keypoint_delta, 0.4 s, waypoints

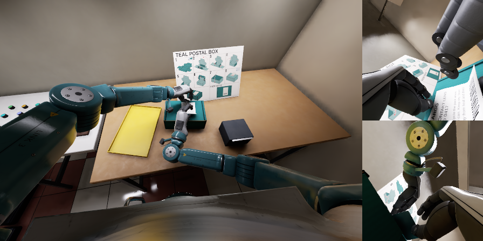R 39 457 385, 45 41 79, -1 -89 46, 22, tips 15 28 125, 21 65 125, 4 65 125. L 44 476 496, 39 88 27, -72 47 -51, 4, tips 18 -37 125, 21 -56 125, 4 -56 125. Base. Head -6 54. Camera 1417, 0 81 59, 100 0 0

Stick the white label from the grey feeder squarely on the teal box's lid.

R551485519493525480494540487t500502500i500500500m500500500 L500506501491505496507495507t494511502i500500500m500500500 B500500500
